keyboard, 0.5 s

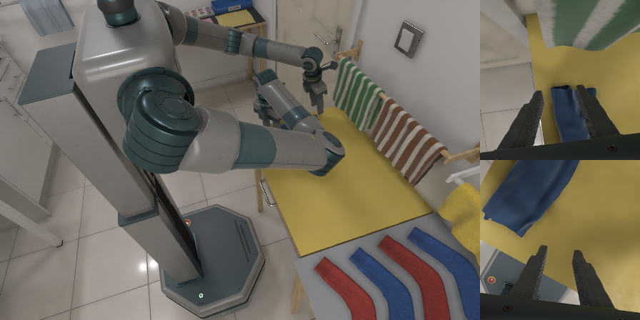R 62 790 755, 10 99 -7, 67 -12 -73, 40. L 274 810 945, 22 97 7, 29 0 -96, 52. Base. Camera 1641, -7 77 63, 100 9 0

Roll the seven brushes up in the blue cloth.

R> a20 f9 w27 i3 e15 j3 z4
